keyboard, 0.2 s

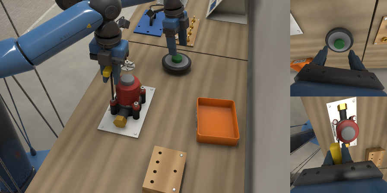R -89 555 650, 0 100 0, 97 0 -25, 22. L 129 617 900, 18 98 -12, 55 0 84, 66. Base. Camera 711, 1 70 72, 100 -2 0

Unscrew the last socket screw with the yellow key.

R> f8 x22
